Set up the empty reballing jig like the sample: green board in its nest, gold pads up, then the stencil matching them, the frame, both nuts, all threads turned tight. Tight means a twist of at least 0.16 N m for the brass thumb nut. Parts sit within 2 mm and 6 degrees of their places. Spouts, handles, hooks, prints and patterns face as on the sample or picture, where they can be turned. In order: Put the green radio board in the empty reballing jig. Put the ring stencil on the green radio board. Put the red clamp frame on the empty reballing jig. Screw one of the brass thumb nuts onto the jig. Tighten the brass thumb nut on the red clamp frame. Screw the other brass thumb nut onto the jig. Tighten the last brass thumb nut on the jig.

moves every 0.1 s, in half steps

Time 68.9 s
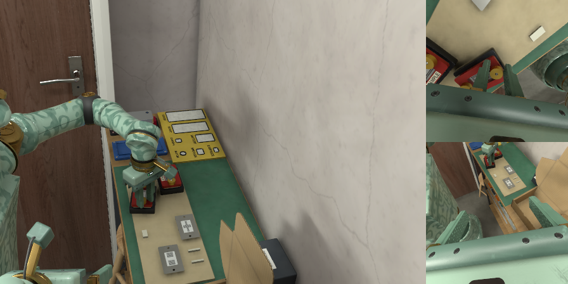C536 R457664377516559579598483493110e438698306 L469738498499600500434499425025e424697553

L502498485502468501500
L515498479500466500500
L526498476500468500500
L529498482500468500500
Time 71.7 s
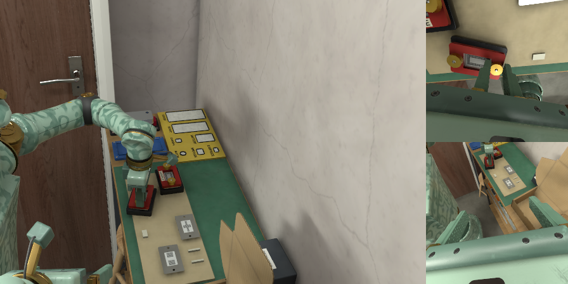C536 R457664377516559579598483493110e438698306 L467737498499600500489500401022e424697553

L498502499500554500497
L498502499500570500500
L497502498500578500500
L497502498500578500500
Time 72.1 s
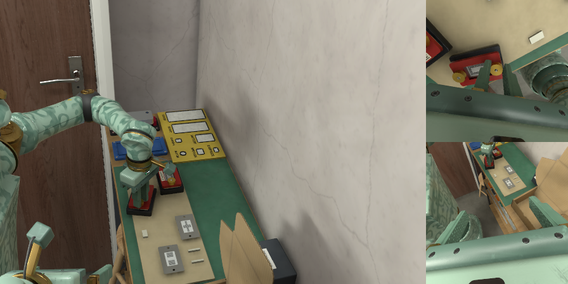C536 R457664377516559579598483493110e438698306 L467737497499600500443500418022e424695554

L497502498500578500500
L496500500500574500500
L497500501500548500500
L499500502500520500500
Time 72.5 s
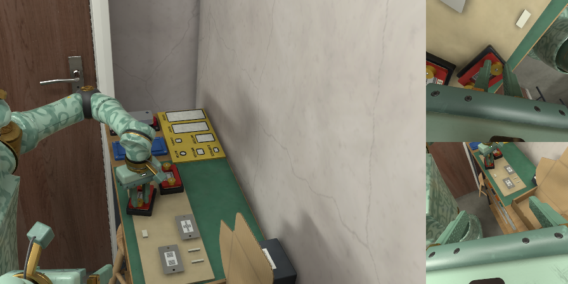C536 R457664377516559579598483493110e438698306 L466737497499600500415499447023e424692554

hold
hold
L500500500500502500490
hold
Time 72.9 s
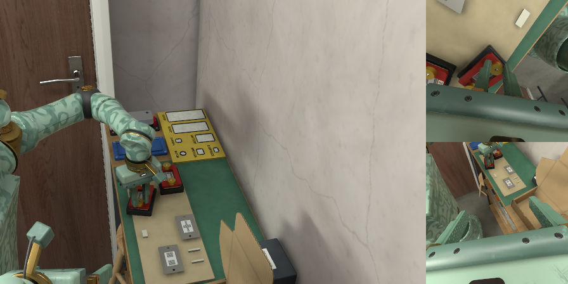C536 R457664377516559579598483493110e438698306 L466737497499600500415499447022e424692554

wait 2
L500500500500504500500
L500502500500518500500
L498504499500536500500
L497506501500560500500
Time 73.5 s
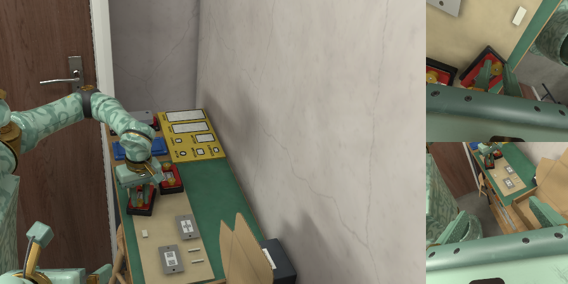C536 R457664377516559579598483493110e438698306 L466737497499600500411499454022e424691554

L497506501500572500500
L497506501500550500500
L500506500498522499500
hold
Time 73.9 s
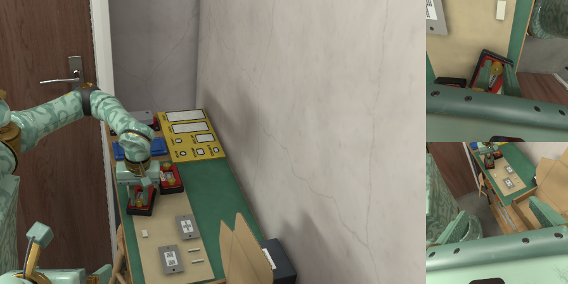C536 R457664377516559579598483493110e438698306 L466737497499600500401499488022e424690555

hold
L500506500500506500513
hold
hold
